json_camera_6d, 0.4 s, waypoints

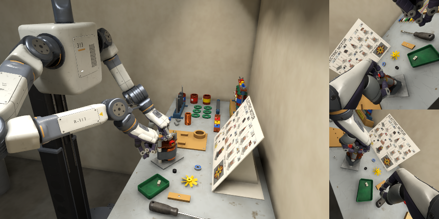R -63 163 808, -1 92 39, 96 -10 27, 0, tips 13 38 123, 19 48 125, 7 44 68, -10 41 61, -21 40 55. L -20 133 996, 4 89 46, -89 -17 42, 5, tips 18 -33 106, 18 -61 108, 6 -45 70, -10 -41 61, -21 -40 55. Base. Camera 644, -1 -92 -39
{"right": {"position": [-0.063, 0.163, 0.808], "rotation": [-0.286, -0.373, 0.883, 0.958, -0.102, 0.267], "gripper": 0.000, "thumb": [0.013, 0.038, 0.123], "index": [0.019, 0.048, 0.125], "middle": [0.007, 0.044, 0.068], "ring": [-0.010, 0.041, 0.061], "little": [-0.021, 0.040, 0.055]}, "left": {"position": [-0.020, 0.133, 0.996], "rotation": [-0.454, 0.424, -0.784, -0.890, -0.174, 0.421], "gripper": 0.005, "thumb": [0.018, -0.033, 0.106], "index": [0.018, -0.061, 0.108], "middle": [0.006, -0.045, 0.070], "ring": [-0.010, -0.041, 0.061], "little": [-0.021, -0.040, 0.055]}, "base": [0.000, 0.000, 0.000]}

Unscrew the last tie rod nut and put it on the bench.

{"right": {"position": [-0.063, 0.163, 0.808], "rotation": [-0.286, -0.372, 0.883, 0.958, -0.101, 0.267], "gripper": 0.000, "thumb": [0.014, 0.042, 0.122], "index": [0.019, 0.050, 0.125], "middle": [0.007, 0.044, 0.068], "ring": [-0.010, 0.041, 0.061], "little": [-0.021, 0.040, 0.055]}, "left": {"position": [-0.019, 0.133, 0.994], "rotation": [-0.974, 0.154, -0.167, -0.215, -0.384, 0.898], "gripper": 0.004, "thumb": [0.018, -0.033, 0.106], "index": [0.018, -0.061, 0.108], "middle": [0.006, -0.044, 0.073], "ring": [-0.010, -0.041, 0.064], "little": [-0.020, -0.039, 0.058]}, "base": [0.000, 0.000, 0.000]}
